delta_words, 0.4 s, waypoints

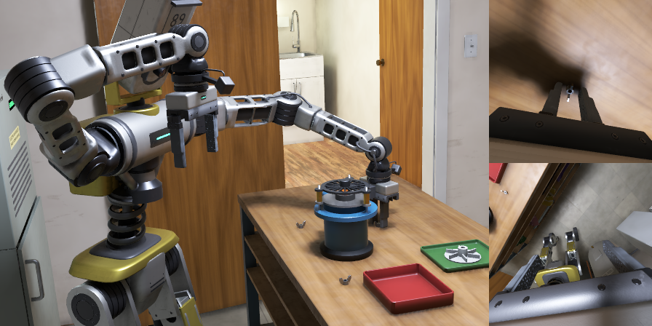R -108 274 1146, 0 100 0, -44 0 -90, 110. L 338 621 1648, 0 100 0, 49 0 -87, 30. Base. Camera 1497, -2 25 97, 100 6 0

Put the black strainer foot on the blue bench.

L left 3 up 34 near 5 open 15 B500500500
